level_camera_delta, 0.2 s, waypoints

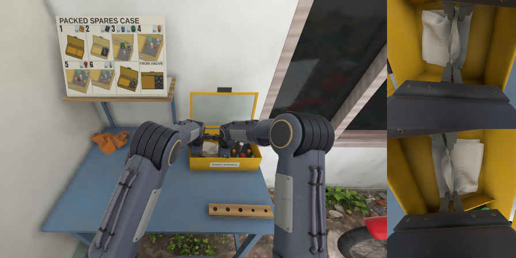R 138 649 547, -4 95 30, 10 -30 95, 8. L 30 650 559, 11 95 29, -11 30 -95, 3. Base. Head 0 41. Camera 696, 0 66 75, 100 0 0

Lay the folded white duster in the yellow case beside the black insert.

R499500497500501500497 L499500499500502500503 B500500500
